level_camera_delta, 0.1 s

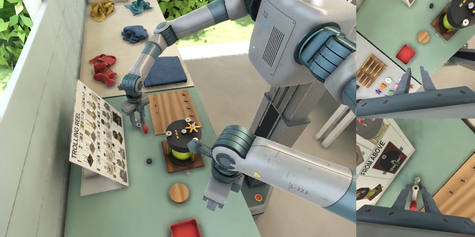R -175 856 731, 0 100 0, 73 0 69, 41. L 121 609 242, 0 100 0, 44 0 90, 31. Base. Camera 874, 2 74 67, 100 -3 0

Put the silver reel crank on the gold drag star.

R500510500500500500500 L500500500500500500500 B500500500
